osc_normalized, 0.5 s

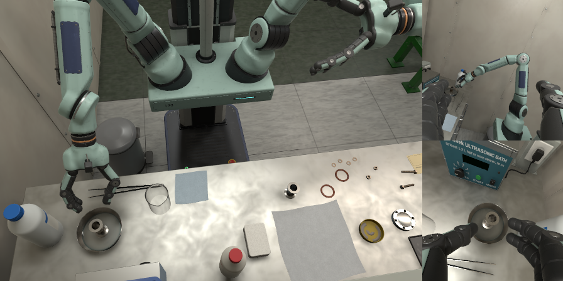R 615 -411 1040, 59 -10 -80, 14 -97 22, 52, tips 0 -38 177, 15 37 178, -15 37 178. L 419 186 1413, -6 -100 -7, -91 2 42, 152, tips 0 92 177, 15 -91 178, -15 -91 178. Camera 955 -142 1876, -51 9 -86, 14 99 2

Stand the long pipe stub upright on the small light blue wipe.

[0.141, -0.010, -0.209, 0.000, 0.000, 0.000, 0.31, 0.000, 0.000, 0.000, 0.000, 0.000, 0.000, 0.000, 0.000, 0.000, 0.000, 0.000, 0.000, 0.000, 0.000, 0.000, -1.00, 0.000, 0.000, 0.000, 0.000, 0.000, 0.000, 0.000, 0.000, 0.000]
